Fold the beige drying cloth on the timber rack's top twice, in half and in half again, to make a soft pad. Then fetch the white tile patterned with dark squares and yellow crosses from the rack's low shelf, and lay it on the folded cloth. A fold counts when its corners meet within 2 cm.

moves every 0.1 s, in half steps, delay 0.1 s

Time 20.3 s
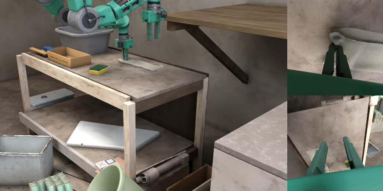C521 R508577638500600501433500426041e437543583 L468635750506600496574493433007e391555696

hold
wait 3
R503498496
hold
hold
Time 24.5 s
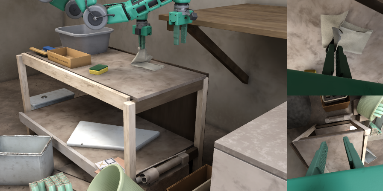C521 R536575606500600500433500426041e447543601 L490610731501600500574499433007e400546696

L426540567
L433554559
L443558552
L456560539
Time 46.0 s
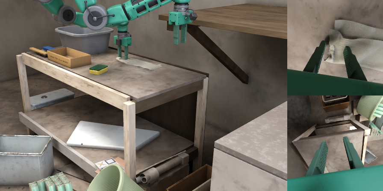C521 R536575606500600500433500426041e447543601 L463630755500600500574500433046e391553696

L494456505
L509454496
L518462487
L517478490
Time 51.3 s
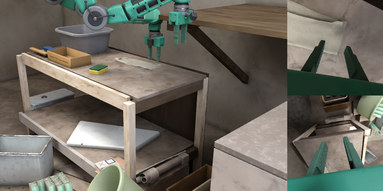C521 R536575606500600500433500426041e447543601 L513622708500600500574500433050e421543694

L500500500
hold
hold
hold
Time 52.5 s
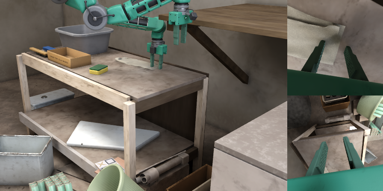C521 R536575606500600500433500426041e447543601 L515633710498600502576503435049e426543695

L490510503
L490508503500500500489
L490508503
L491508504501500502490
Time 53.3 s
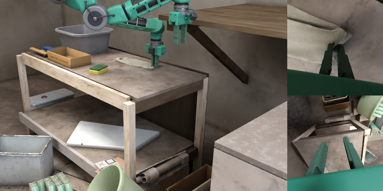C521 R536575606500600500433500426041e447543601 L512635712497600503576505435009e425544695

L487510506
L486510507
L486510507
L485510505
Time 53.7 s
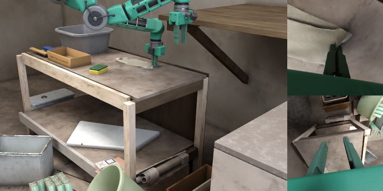C521 R536575606500600500433500426041e447543601 L511635713496600504576506435003e424544696

L487510504
L487508502
L489496501
L490480503498500501500
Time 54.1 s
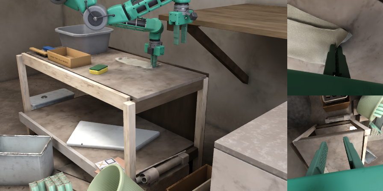C521 R536575606500600500433500426041e447543601 L510635714496600504576506435003e423544696

L495464503496500495500
L498456505493500490500
L494464505
L490474507496500497500
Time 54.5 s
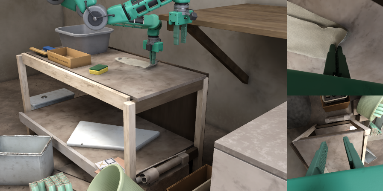C521 R536575606500600500433500426041e447543601 L509628715500600501576501435003e418545696

hold
L499494503
hold
hold
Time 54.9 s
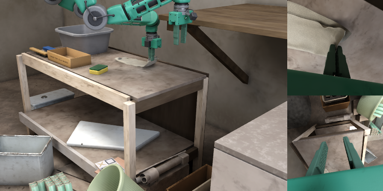C521 R536575606500600500433500426041e447543601 L508625715500600500576500435003e417545696

hold
hold
Re500498500 L485480511e485508501
L468462526e467508500
L450452539e456506501
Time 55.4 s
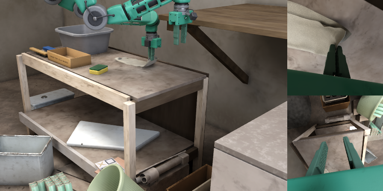C521 R536575606500600500433500426041e447543601 L506623717500600500576499435003e413546696

L441454548e452504501
L433460554
L425470560
L420494565
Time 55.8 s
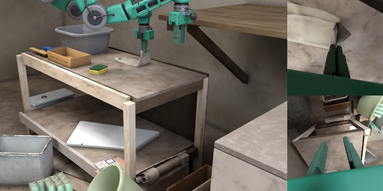C521 R536575606500600500433500426041e447542601 L494614727501600500576499435003e402547696

L420514565
L425530560
L434534556
L445540546
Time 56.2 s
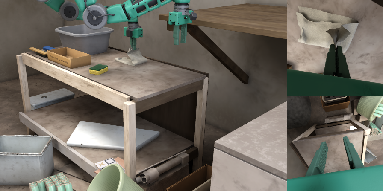C521 R536575606500600500433500426041e447542601 L478617740501600499576499435003e394549695

L456540537
L465540528
L471538523
L482526513
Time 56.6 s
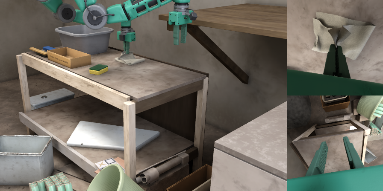C521 R536575606500600500433500426041e447542601 L469625747500600499576499435003e391551695

hold
hold
hold
L500500500
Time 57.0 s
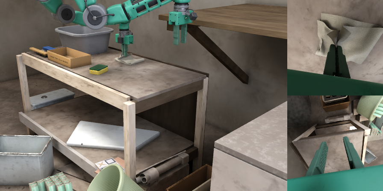C521 R536575606500600500433500426041e447542601 L467627748500600500576500435003e390551695

L498500501
L495504504
L491508509
L487512511
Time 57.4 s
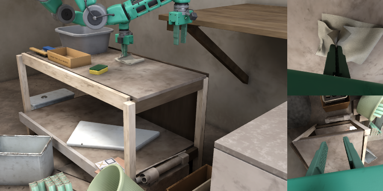C521 R536575606500600500433500426041e447542601 L467628749500600500576500435003e390551695

L489512510500500500515
L494508505
hold
hold
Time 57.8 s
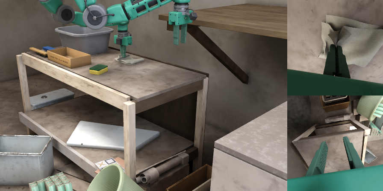C521 R536575606500600500433500426041e447542601 L465630751500600500576499435003e390552695

hold
hold
hold
hold
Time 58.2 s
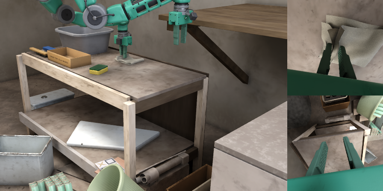C521 R536575606500600500433500426041e447542601 L465630751500600500576500435018e390552695

L498500501500500500515
L495498504
L493492508500500500523
L491484509
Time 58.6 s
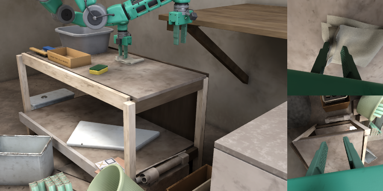C521 R536575606500600500433500426041e447542601 L464629751500600500576500435040e390552695

L490476507
L495456504
L497436499500500500520
L494422483
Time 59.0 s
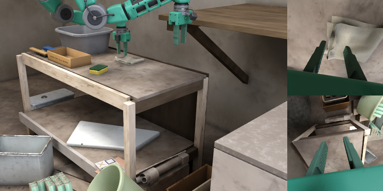C521 R536575606500600500433500426041e447542601 L463620752501600500576500435050e388550694

L488422461500500500526
L484434448
L484456448
L491478467
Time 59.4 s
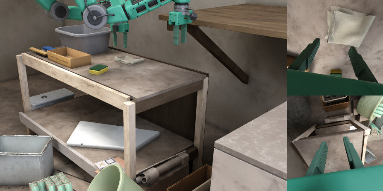C521 R536575606500600500433500426041e447542601 L460607743501600500576500435076e382547689

hold
hold
hold
hold
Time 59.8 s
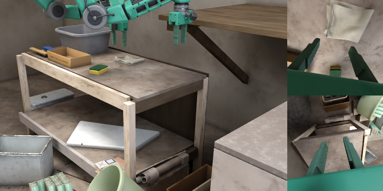C521 R536575606500600500433500426041e447542601 L460606742501600500576500435076e381547688

L514518511503500505460
L528534522507500510460
L537546527509500509460
L534550524508500507500
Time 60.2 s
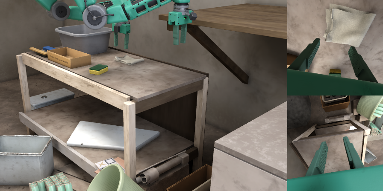C521 R536575606500600500433500426041e447542601 L464612745495600503576506435069e387548692

L523558516505500506460
L514560511504500505460
L507558505503500501460
L503550501502500499466
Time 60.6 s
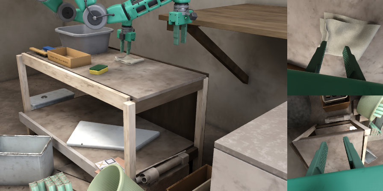C521 R536575606500600500433500426041e447542601 L468624748492599506576510435036e393550695

L500544500
L500536500
L500530500
L500526500
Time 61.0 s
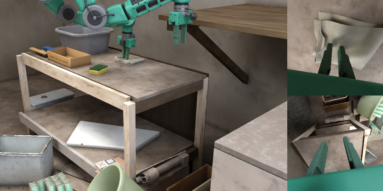C521 R536575606500600500433500426041e447542601 L468632748492599507576510435007e393551696

L498520501
L500512500500500500507
L498506501
hold
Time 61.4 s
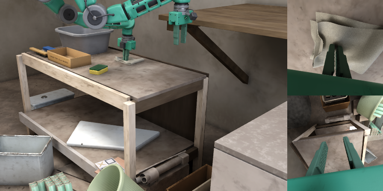C521 R536575606500600500433500426041e447542601 L468634748492599507576510435006e394552696

L497506499
hold
hold
L498508496500500500509
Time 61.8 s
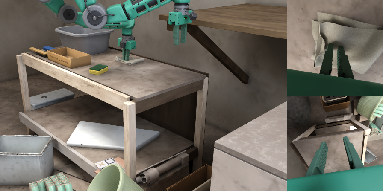C521 R536575606500600500433500426041e447542601 L468634748492599507576510435012e394552696

L496508500
L491506500498500501514
L489506501497500499500
L489508501496500497514
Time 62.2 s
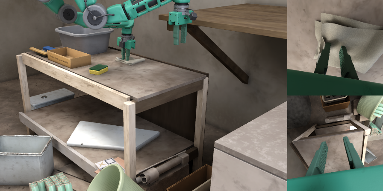C521 R536575606500600500433500426041e447542601 L467633749493600506576509435028e393552696

L489508501496500497500
L487508502497500499514
L487508502497500499500
L487508502497500499514
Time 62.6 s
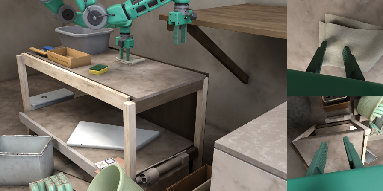C521 R536575606500600500433500426041e447542601 L466632751496600504576505435045e392552695

L487508502
L487506502498500501506
L487506502
L487504504
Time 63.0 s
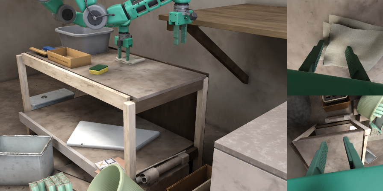C521 R536575606500600500433500426041e447542601 L465632751498600502576503435056e391552695

L488488503501500502500
L493470499e493500495
L496450491499500498500e487498491
L494436483496500495512
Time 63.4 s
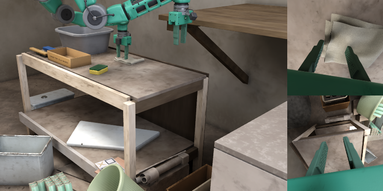C521 R536575606500600500433500426041e447542601 L463626751498600502576503435056e389552694

L490426474496500495500
L486422467496500497520
L486428462
L491444467
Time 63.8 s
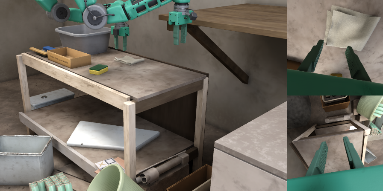C521 R536575606500600500433500426041e447542601 L461611745501600500576500435065e383548690

L495470480
L498488492
hold
hold
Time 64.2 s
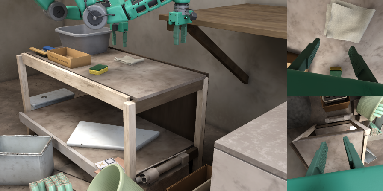C521 R536575606500600500433500426041e447542601 L460607742500600500576500435076e382547689

hold
L502502508500514500496
L502504517500532500489
L501506526500550500500
L503508530500562500481
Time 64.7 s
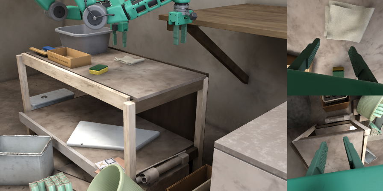C521 R536575606500600500433500426041e447542601 L460607744500600500565500424076e383548690

L503514534500570500500
L506518535500574500474
L507520537500576500500
L507522534502576499481
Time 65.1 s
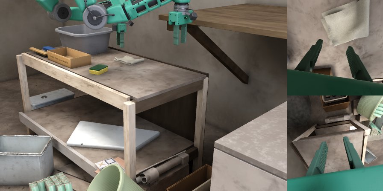C521 R536575606500600500433500426041e447542601 L461611751500600499520499402054e388550693

L507526534502576499500
L507530534502576499489
L509530533500574500500
L509532533501574502494
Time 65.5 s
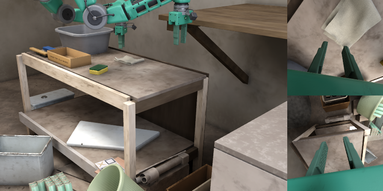C521 R536575606500600500433500426041e447542601 L462615758500600500473500404035e391552696

L511534532504572503500
L509536529507568505500
L507530523507554505500
L505522515507538505500
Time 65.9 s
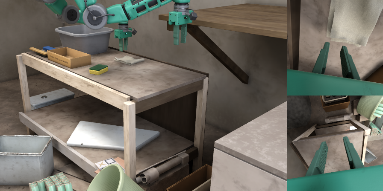C521 R536575606500600500433500426041e447542601 L465623765497600502426500433029e396554701

L503512510505520502500
hold
hold
hold
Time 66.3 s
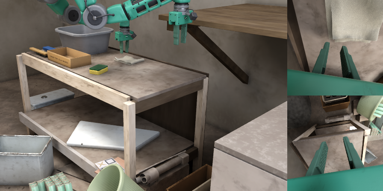C521 R536575606500600500433500426041e447542601 L465626766496600505418500443029e396554701

hold
L501520497
L503540496
L502542495
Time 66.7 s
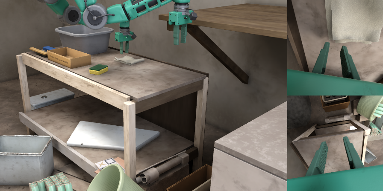C521 R536575606500600500433500426041e447542601 L465630766496600505418500443029e396554701

L502528499
L500520500
L500516500
hold
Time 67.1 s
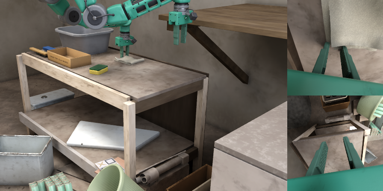C521 R536575606500600500433500426041e447542601 L466634766496600506418500443028e397555702

hold
L497508499500500500496
hold
hold
hold
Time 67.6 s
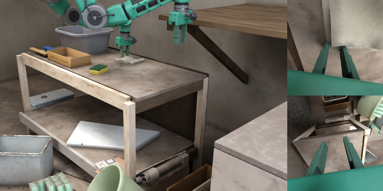C521 R536575606500600500433500426041e447542601 L466634766496600505418500443024e397555702

hold
L499508498
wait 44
L499508498500500500495
L502508499
L503510501500500500490
L503510501
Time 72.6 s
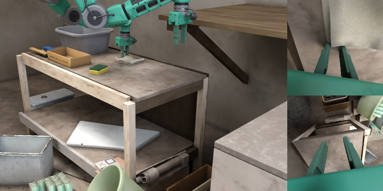C521 R536575606500600500433500426041e447542601 L466634767496600505418500443024e398555703

L503510501
L505510502502500499497
hold
hold
